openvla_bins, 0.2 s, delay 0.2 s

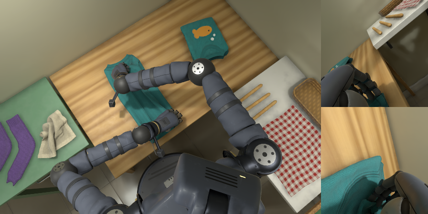R -154 -139 1233, 41 -4 91, -77 -55 32, 20, tips 15 29 125, 21 64 125, 4 64 125, -13 64 122, -28 66 110. L 65 74 1188, 26 7 96, -79 59 17, 19, tips 15 -30 125, 21 -63 125, 4 -63 125, -13 -64 122, -28 -66 110. Base. Camera 1990, 0 -26 -96

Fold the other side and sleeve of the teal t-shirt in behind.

128 127 125 128 128 128 63 128 128 128 128 128 128 128 128 128 128 128 128 128 128 128 128 128 126 126 124 129 62 128 128 128 128 128 128 128 128 128 128 128 128 128 128 128 128 128 128
